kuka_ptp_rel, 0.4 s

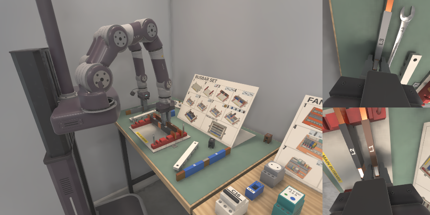R joints -25 39 30 96 -1 15 -74, 394 -37 909, 0 0 -100, 99 17 0, 22. L joints 20 38 37 99 -1 6 -10, 365 302 880, 0 0 -100, 16 -99 0, 23. Torso joints 813. Base. Camera 60 -855 1361, 33 87 -38, 93 -37 -6

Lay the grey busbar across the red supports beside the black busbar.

R: PTP_REL {A1 1.80, A2 -6.46, A3 -0.89, A4 4.41, A5 0.10, A6 2.80, A7 1.60}
R: GRIP(29.6)
L: PTP_REL {A1 0.04, A2 0.06, A3 -0.15, A4 -0.13, A5 0.25, A6 0.39, A7 -0.26}
L: GRIP(0.0)
